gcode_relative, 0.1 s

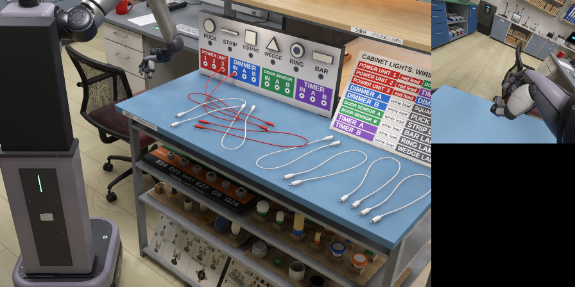R 260 -340 925, -26 38 -89, 81 59 1, 12, tips 14 22 91, 14 57 91, 5 37 62, -8 34 56. Base. Camera -1674 -581 1796, 85 -2 -52, -2 -100 1

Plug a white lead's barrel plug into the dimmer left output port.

G91 G1 X-4.6 Y-8.1 Z-3.6 A0.0 B0.4 C0.4 S11.5
